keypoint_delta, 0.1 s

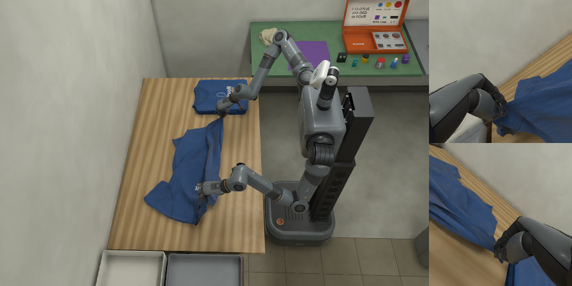R -30 1637 1364, -6 100 -1, -100 -6 1, 0, tips 16 40 124, 24 51 125, 6 52 125, -13 47 121. L -116 1551 802, -32 95 1, 95 32 -1, 0, tips 16 -38 125, 24 -54 125, 6 -52 127, -13 -48 121. Base. Camera 1758, -4 81 58, 100 5 0

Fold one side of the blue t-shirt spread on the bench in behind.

R500493500498500502498500502t505531486i498481491m500490495r500500500 L500498499t505468485i499519491m500513493r500500500 B500500500
